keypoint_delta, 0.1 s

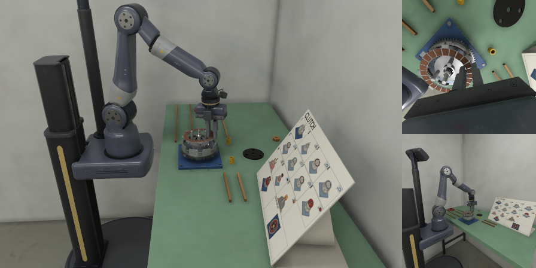R 41 542 1100, 5 100 -3, 94 -5 -34, 15. Base. Camera 653, 0 44 90, 100 0 0

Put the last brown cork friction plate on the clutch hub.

R496516500521500495493500505 B500500500
